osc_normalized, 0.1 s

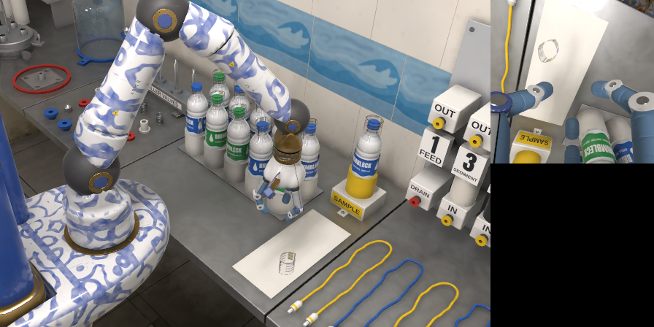R 395 -214 153, -1 1 -100, 16 99 1, 51, tips 0 -34 147, 29 16 147, -29 17 146. Base. Camera -342 -814 1027, 56 55 -62, 72 -69 4

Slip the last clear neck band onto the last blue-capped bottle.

[-0.031, -0.086, -0.102, 0.005, 0.001, 0.011, 0.28, 0.000, 0.000, 0.000, 0.000, 0.000, 0.000, 0.000, 0.000, 0.000, 0.000, 0.000, 0.000]
